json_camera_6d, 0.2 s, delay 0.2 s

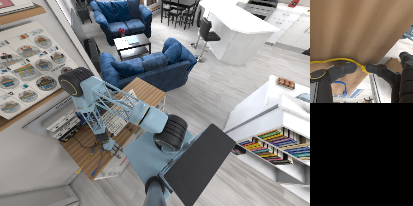R -413 455 978, -1 79 62, 96 17 -21, 20, tips 0 -23 158, 30 104 172, 0 20 160, -30 103 173. Base. Camera 1898, 0 -54 -84
{"arm": {"position": [-0.413, 0.455, 0.978], "rotation": [0.270, -0.593, 0.759, 0.963, 0.170, -0.209], "gripper": 0.020, "thumb": [0.000, -0.023, 0.158], "index": [0.030, 0.104, 0.172], "middle": [0.000, 0.020, 0.160], "ring": [-0.030, 0.103, 0.173]}, "base": [0.000, 0.000, 0.000]}

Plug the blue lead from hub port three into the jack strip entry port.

{"arm": {"position": [-0.431, 0.455, 0.932], "rotation": [0.289, -0.596, 0.749, 0.957, 0.178, -0.228], "gripper": 0.021, "thumb": [0.000, -0.023, 0.158], "index": [0.030, 0.113, 0.166], "middle": [0.000, 0.021, 0.160], "ring": [-0.030, 0.112, 0.167]}, "base": [0.000, 0.000, 0.000]}
